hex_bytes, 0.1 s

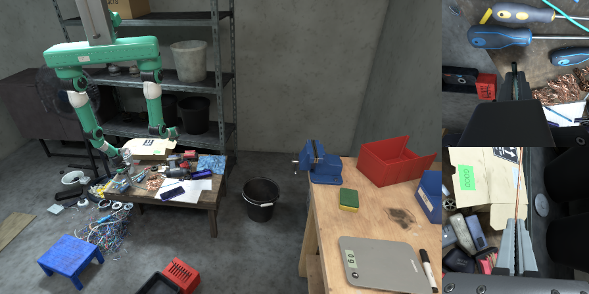R -436 1043 1699, -35 63 69, 31 -62 72, 3. L -686 1204 1393, 28 95 -17, 40 5 91, 6. Base. Camera 1262, -3 56 83, 100 5 0

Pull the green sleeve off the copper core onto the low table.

7C57B384F800800800FFF82A80A87A800800800FEE800800800
